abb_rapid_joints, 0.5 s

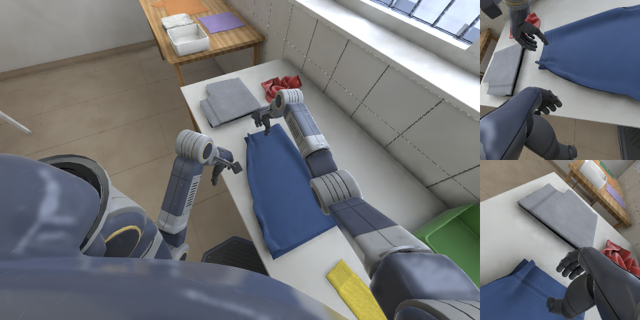R joints -16 56 -24 39 27 -62 -14, 623 78 833, -8 -8 -99, 72 68 -11, 47, tips 14 16 124, 21 78 125, 4 77 126, -12 78 122, -28 80 109. L joints -14 0 9 125 2 -103 -5, 348 165 865, -25 5 -97, -95 19 25, 73, tips 15 -3 125, 21 -90 125, 4 -91 125, -13 -91 122, -28 -92 108. Torso joints 584. Base. Head 17 59. Camera 98 21 1430, 49 15 -86, 29 -96 0
T_ROB_R: MoveAbsJ [-15.6,55.8,-24.2,39.4,27.0,-62.5,-14.2], vmax, fine, tool0;
T_ROB_R: g_MoveTo 46.7;
T_ROB_R: Set_thumb [14.5,15.9,124.4];
T_ROB_R: Set_index [20.8,78.0,125.0];
T_ROB_R: Set_middle [3.8,77.2,125.7];
T_ROB_R: Set_ring [-12.0,78.5,121.8];
T_ROB_R: Set_little [-27.7,80.3,109.1];
T_ROB_L: MoveAbsJ [-14.2,0.3,8.6,125.4,1.9,-103.3,-4.8], vmax, fine, tool0;
T_ROB_L: g_MoveTo 72.6;
T_ROB_L: Set_thumb [15.0,-2.9,124.6];
T_ROB_L: Set_index [21.3,-90.5,125.1];
T_ROB_L: Set_middle [4.0,-90.6,125.2];
T_ROB_L: Set_ring [-12.5,-91.4,121.8];
T_ROB_L: Set_little [-27.6,-91.6,108.4];
Set_torso [584.0];
Set_base [0.0,0.0,0.0];
Set_head [16.9,58.9];

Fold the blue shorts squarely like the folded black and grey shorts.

T_ROB_R: MoveAbsJ [-16.0,55.6,-24.0,37.1,27.2,-60.1,-15.0], vmax, fine, tool0;
T_ROB_R: g_MoveTo 46.5;
T_ROB_R: Set_thumb [14.6,15.7,124.4];
T_ROB_R: Set_index [20.8,78.1,125.0];
T_ROB_R: Set_middle [3.8,76.8,125.5];
T_ROB_R: Set_ring [-12.1,78.3,121.8];
T_ROB_R: Set_little [-27.6,80.6,109.1];
T_ROB_L: Set_thumb [15.0,-3.0,124.6];
T_ROB_L: Set_index [21.3,-90.6,125.1];
T_ROB_L: Set_middle [4.1,-91.1,125.1];
T_ROB_L: Set_ring [-12.5,-91.6,121.8];
T_ROB_L: Set_little [-28.1,-93.2,108.1];
Set_base [0.1,0.0,0.0];
